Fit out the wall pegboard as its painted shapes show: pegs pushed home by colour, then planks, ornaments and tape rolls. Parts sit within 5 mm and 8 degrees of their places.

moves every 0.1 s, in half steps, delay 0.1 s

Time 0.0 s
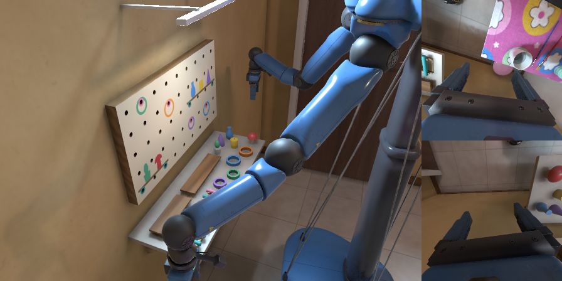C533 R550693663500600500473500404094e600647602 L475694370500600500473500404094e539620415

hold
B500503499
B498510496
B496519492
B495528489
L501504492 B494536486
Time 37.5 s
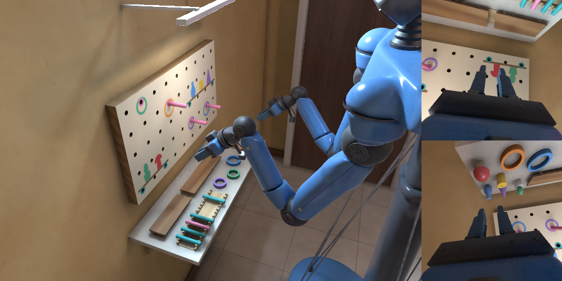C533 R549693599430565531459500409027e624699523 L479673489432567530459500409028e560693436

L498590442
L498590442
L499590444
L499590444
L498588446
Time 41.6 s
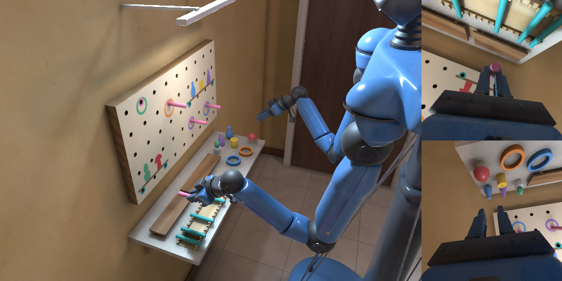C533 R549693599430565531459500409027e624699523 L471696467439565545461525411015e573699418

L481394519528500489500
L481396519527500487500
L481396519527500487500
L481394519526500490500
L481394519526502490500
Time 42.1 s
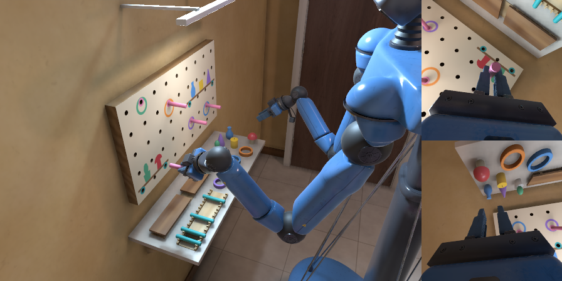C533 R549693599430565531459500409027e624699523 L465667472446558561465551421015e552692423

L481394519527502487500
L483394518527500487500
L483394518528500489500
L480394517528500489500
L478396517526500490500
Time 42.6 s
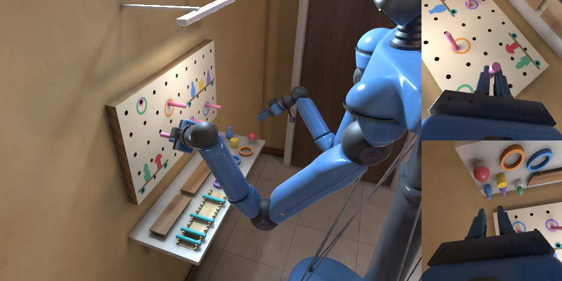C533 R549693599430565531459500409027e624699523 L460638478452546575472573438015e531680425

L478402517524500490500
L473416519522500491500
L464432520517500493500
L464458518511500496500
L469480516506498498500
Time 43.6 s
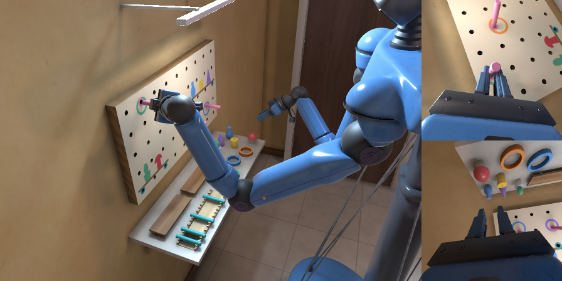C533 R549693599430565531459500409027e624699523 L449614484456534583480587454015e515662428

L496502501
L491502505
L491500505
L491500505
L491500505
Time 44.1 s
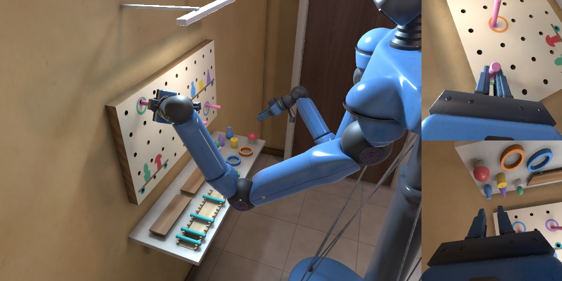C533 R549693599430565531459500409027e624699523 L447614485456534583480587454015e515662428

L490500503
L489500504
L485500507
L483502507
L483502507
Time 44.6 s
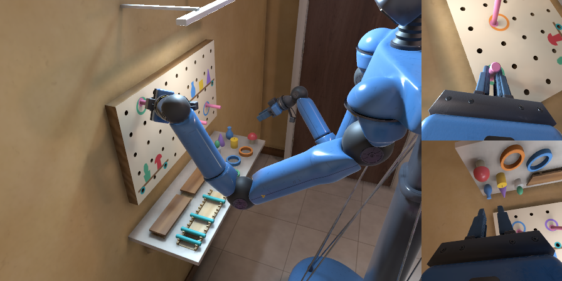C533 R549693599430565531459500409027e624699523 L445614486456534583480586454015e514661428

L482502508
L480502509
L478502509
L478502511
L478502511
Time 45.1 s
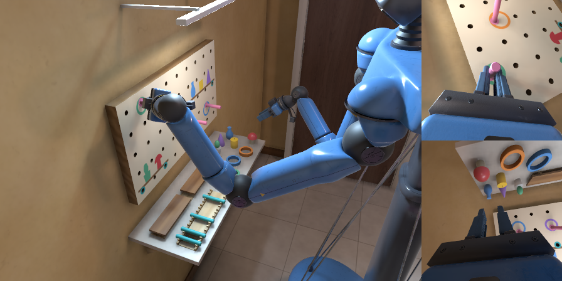C533 R549693599430564531459500409027e624699523 L443614487456534583480586454015e513659429

L480502509
L480502509
L478502511
L494502502500500500500
hold
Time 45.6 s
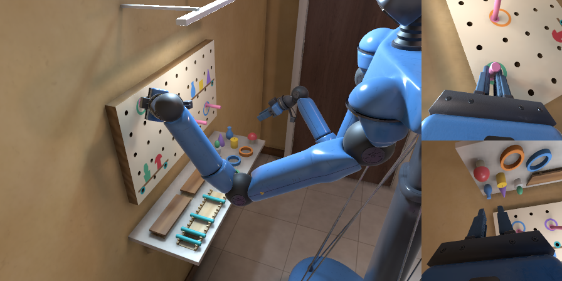C533 R550693599430564531459500409027e624699523 L441614488457534583480586454015e512658429

hold
L495502504
hold
hold
L499502503501498502500
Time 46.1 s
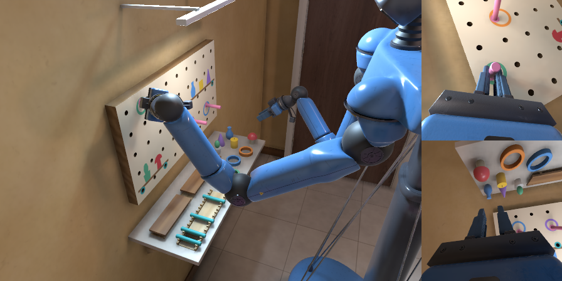C533 R549693599430565531459500409027e624699523 L441614488457534583479586454015e512658429

L501502502501498502513
L502502499
hold
hold
hold
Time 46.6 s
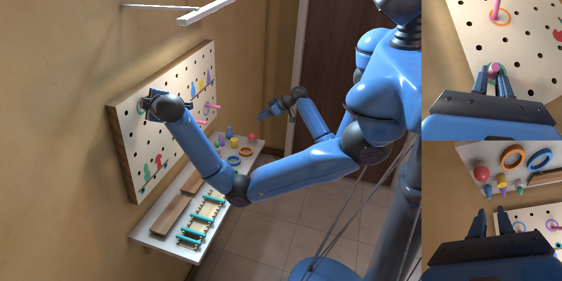C533 R549693599430565531459500409027e624699523 L441614488456533583479586454027e513659429

hold
hold
L500498500
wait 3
L524500490
L548500479
L566502469
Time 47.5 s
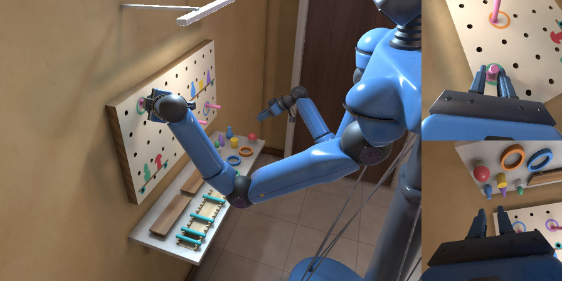C533 R549693599430565531459500409027e624699523 L445614486456534583479586454028e514660429

L575506464498500501500
L575524464492500502500
L566546464487502504500
L548572466480502509500
L531590467474500510500
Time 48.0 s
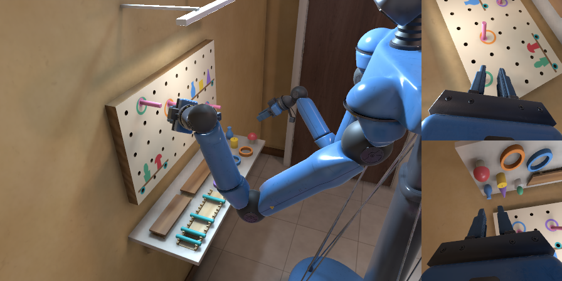C533 R549693599430565531459500409027e624699523 L463621477454538581477582448028e521670424

L520600471470500512500
L513604475469502514500
L511604475469502514500
L510604474468500512500
L510604472470498512500
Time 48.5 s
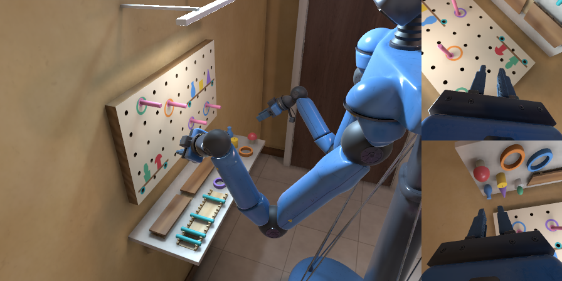C533 R549693599430565531459500409027e624699523 L468649469449553568467561428028e538685422

L510602472471500514500
L510602474469500514500
L510602474469500514500
L510602474471500513500
L510602472470498512500
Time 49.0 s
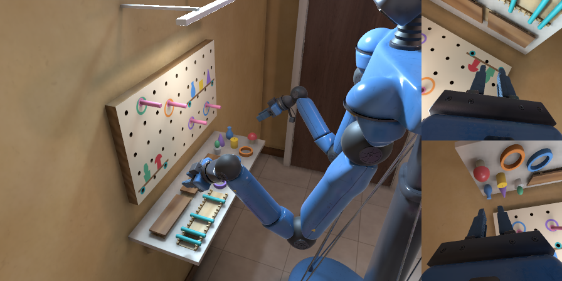C533 R549693599430565531459500409027e624699523 L470678461441563551461533414028e559695419

L510600474470498512500
L509598476473500513500
L508596479476500512500
L507592483482500508500
L505586488487500504500
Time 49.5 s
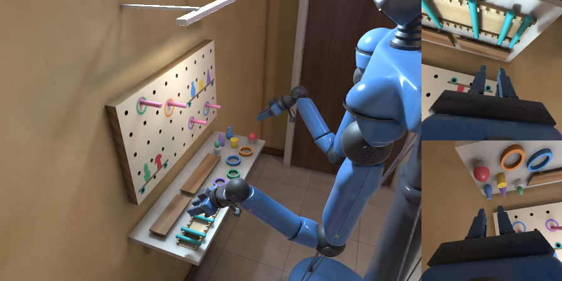C533 R549693599430565531459500409027e624699523 L473705455434567534459506409028e580700415

L504578492492498502500
L503560495497498503500
L501540497499500503500
L500520500
hold
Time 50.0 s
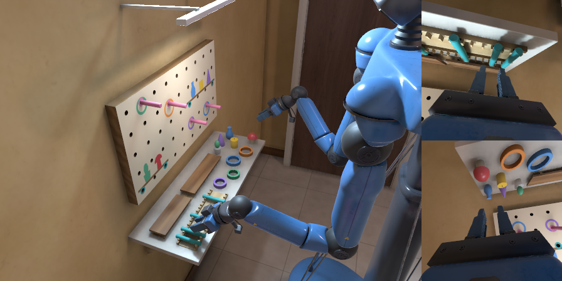C533 R549693599430565531459500409027e624699523 L474722453432567530459500409028e588700413

hold
hold
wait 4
L496518499
L492538501
L490542503
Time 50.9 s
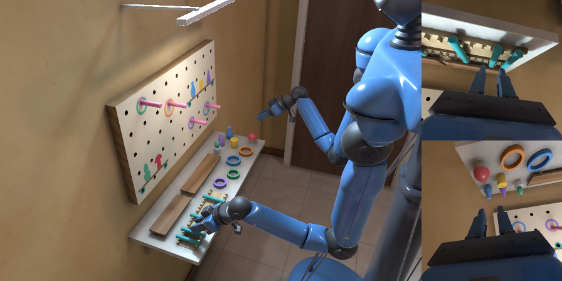C533 R549693599430565531459500409027e624699523 L473724454432567530459500409028e588700413

L492534502
L496520501
hold
hold
L502498499500500500473
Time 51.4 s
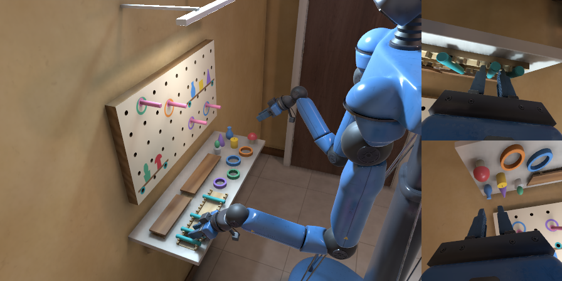C533 R549693599430565531459500409027e624699523 L471731454432567530459500409028e587700413

hold
L500500500
hold
hold
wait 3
L498472507
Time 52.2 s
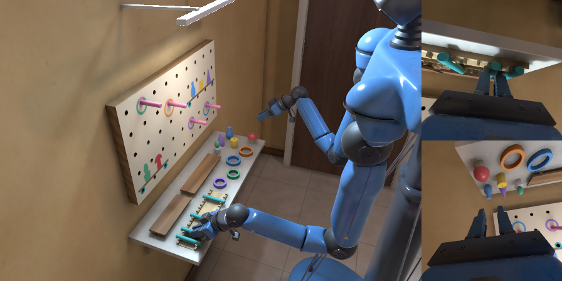C533 R549693599430565531459500409027e624699523 L471731454432567530459500409015e587700413

L497444516
L494430535
L492430559
L487432578
L485438586
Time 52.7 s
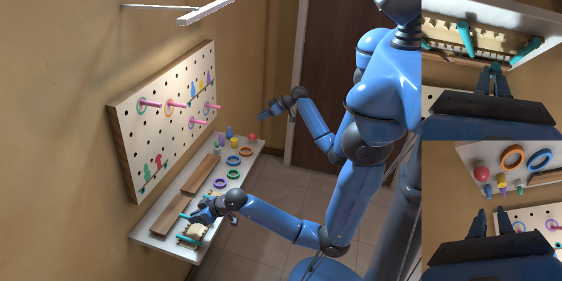C533 R549693599430565531459500409027e624699523 L470717462432567530459500409015e581700416

L485442591
L484444593
L483444591
L483448585
L476456575
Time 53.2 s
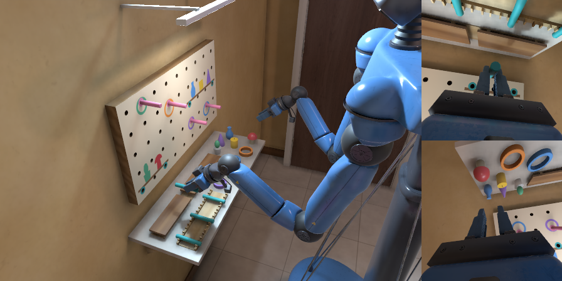C533 R549693599430565531459500409027e624699523 L466701487432567530460500409015e565696428

L467466563
L466478544
L471490528500502500500
L483496512
hold
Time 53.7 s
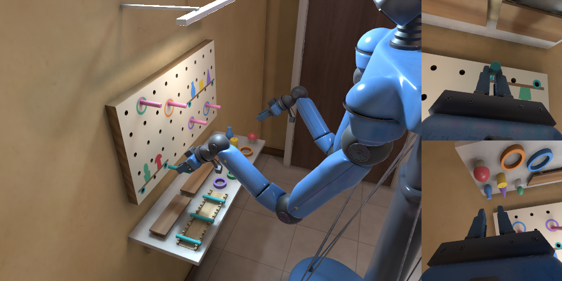C533 R549693599430565531459500409027e624699523 L458694502432567530459500409015e554689440

L500498500
hold
hold
L496500501
L493500504
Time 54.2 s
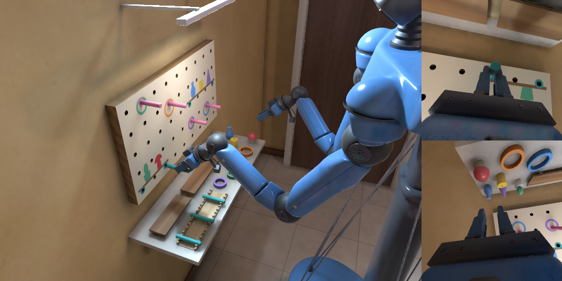C533 R549693599430565531459500409027e624699523 L457693502432567531459500409015e553689440

L491498505
L491498505
L490500503
L490500503
L489500506
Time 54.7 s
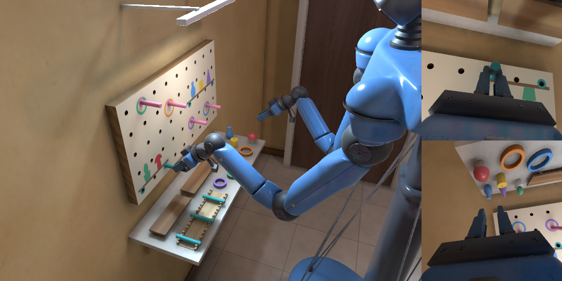C533 R549693599430565531459500409027e624699523 L455694503432567531459500409015e551688441

L487500506
L485500507
L483500507
L483500507
L482500508
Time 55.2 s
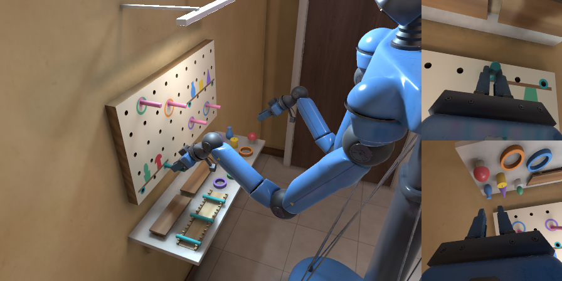C533 R549693599430565531459500409027e624699523 L453694504433568530459500409015e550687442

L482500508
L482500508
L482500508
L482500510
L482500510
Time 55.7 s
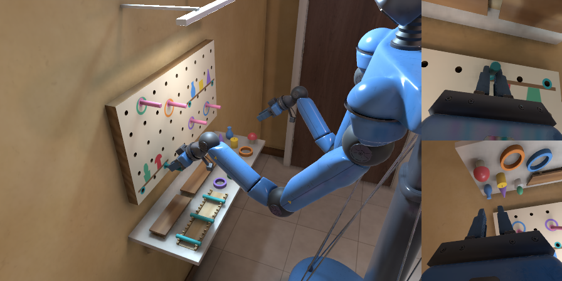C533 R549693599430565531459500409027e624699523 L450694505433568530459500409015e548685443

L498502501500500500500
L498500501
hold
hold
hold
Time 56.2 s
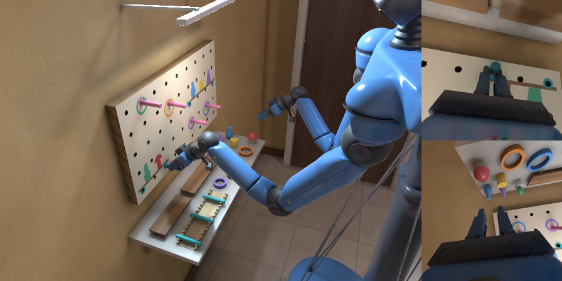C533 R549693599430565531459500409027e624699523 L449694506433568530459500409015e548685444

hold
L500500500501500502500
L504500499501500502513
hold
hold
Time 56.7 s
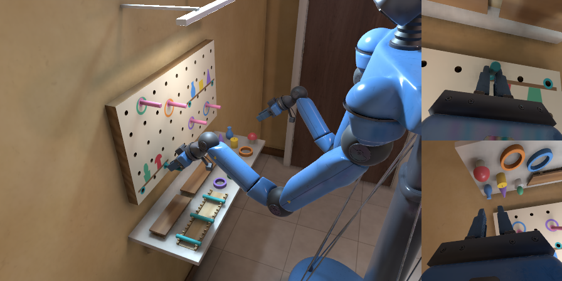C533 R549693599430565531459500409027e624699523 L449694506432567530459500409015e548685443

hold
hold
hold
hold
hold
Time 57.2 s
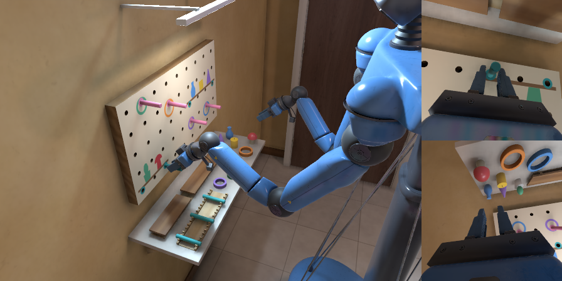C533 R549693599430565531459500409027e624699523 L450694505432567530459500409028e548686443

hold
L524498488
L548498479
L562500472
L568502464
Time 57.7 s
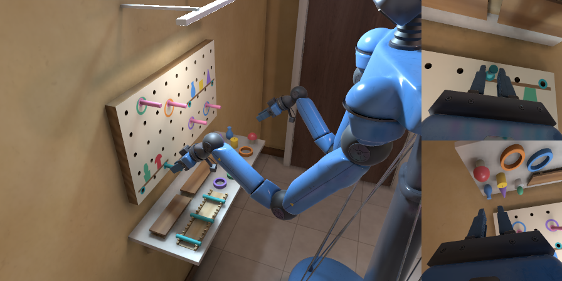C533 R549693599430565531459500409027e624699523 L455694503432567530459500409028e552688441

L566508450
L558514438
L541524424
L523532415
L507538410
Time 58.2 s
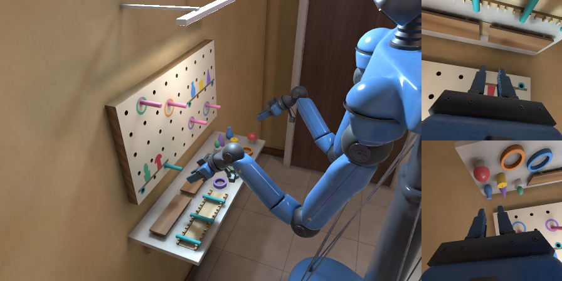C533 R549693599430565531459500409027e624699523 L471697488432567530459500409028e567696429

L500540408
L496540409
L496540409
L496540409
L495542411
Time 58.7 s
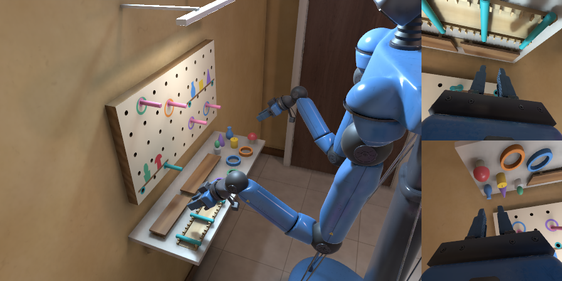C533 R549693599430565531459500409027e624699523 L472708463432567531459500409028e579700417

L493546425
L492548442
L491544465
L491534484
L496518495
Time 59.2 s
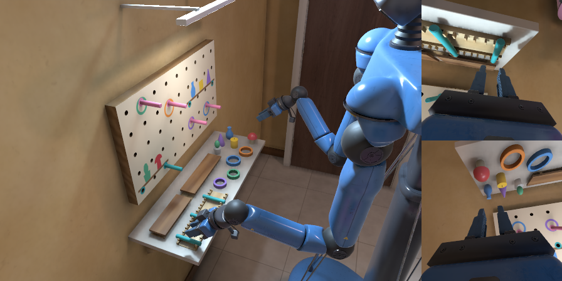C533 R549693599430565531459500409027e624699523 L470720445432567531459500409028e586700414

hold
hold
hold
L494520502
L491538505
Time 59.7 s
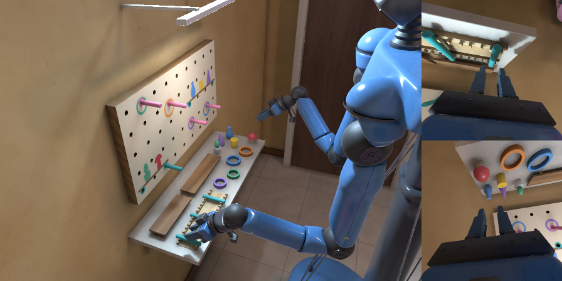C533 R549693599430565531459500409027e624699523 L469723444432567530459500409028e586700413

L493542504
L495534504
L496520501
hold
hold
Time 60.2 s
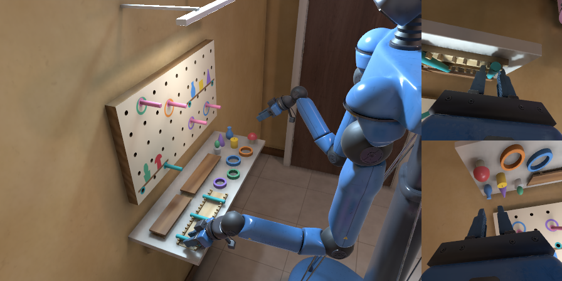C533 R549693599430565531459500409027e624699523 L467732445432567530459500409028e585700414

L502498499500500500473
hold
hold
hold
hold
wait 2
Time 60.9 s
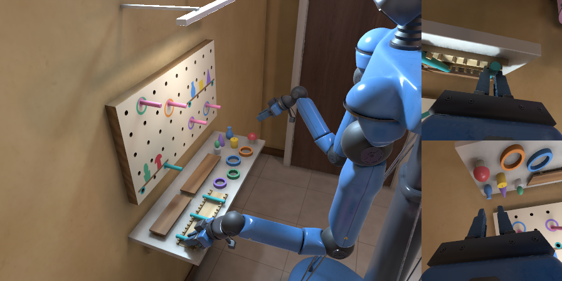C533 R549693599430565531459500409027e624699523 L467731445432567530459500409015e585700414

hold
L497474503
L490444507
L478426517
L467418529
L456416539
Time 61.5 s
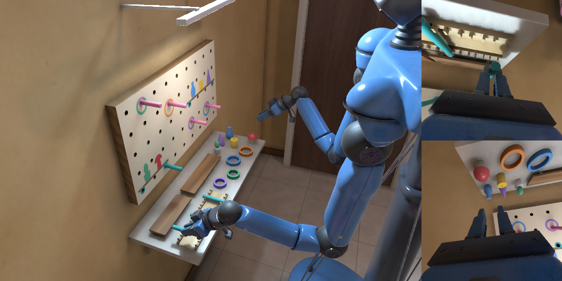C533 R549693599430565531459500409027e624699523 L464719448432567530459500409015e581700414

L449420544
L446426547
L446432547
L446444542
L448456535
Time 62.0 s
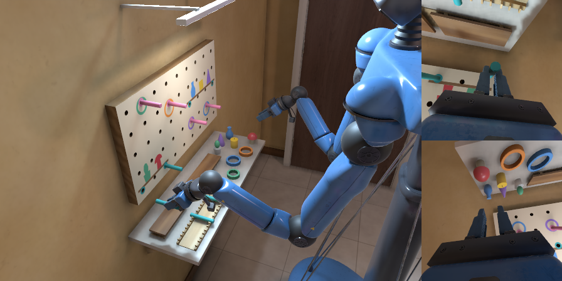C533 R549693599430565531459500409027e624699523 L450699460432567530459500409015e560696421

L454474527
L466488517
L482494510
hold
hold
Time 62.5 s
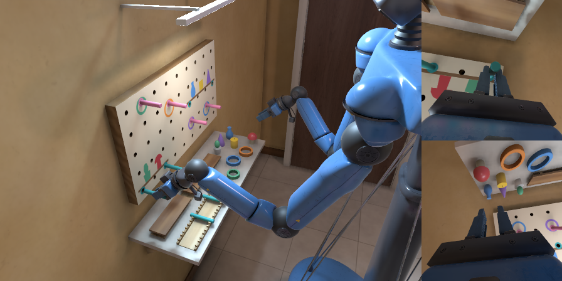C533 R549693599430565531459500409027e624699523 L440694466432567530459500409015e548690426

hold
hold
hold
L499502498
hold
hold
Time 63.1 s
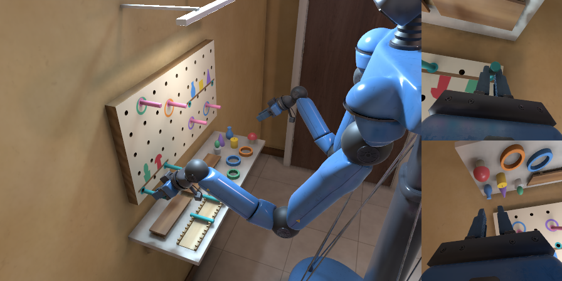C533 R549693599430565531459500409027e624699523 L440694466432567530459500409015e548690426

hold
L499498503
L495498504
L491498505
L491500505
L491500505
L490498503
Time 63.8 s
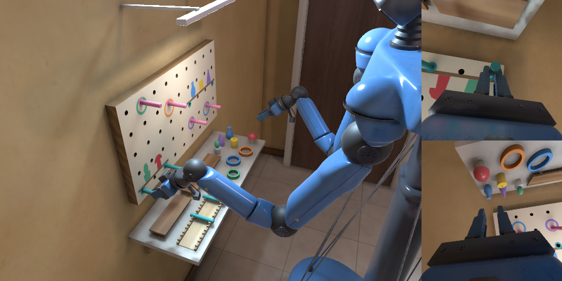C533 R549693599430565531459500409027e624699523 L439694467432567530459500409015e547689427

L489498504
L487498506
L487500506
L485500507
L485500507
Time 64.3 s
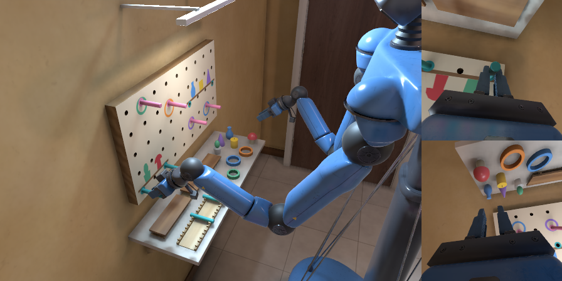C533 R549693599430565531459500409027e624699523 L437694467433568530459500409015e545688427

L483500507
L483500507
L483500507
L483500507
L483500507
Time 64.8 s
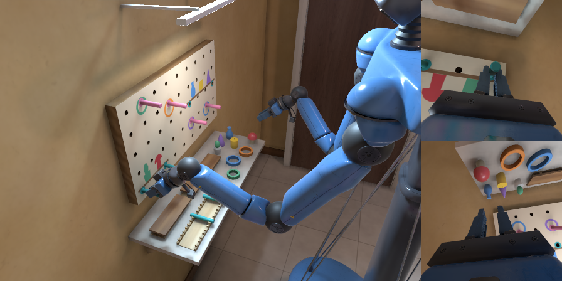C533 R549693599430565531459500409027e624699523 L434694469433568530459500409015e542687428

L483500507
L498502501500500500500
L498500501501500502500
hold
hold
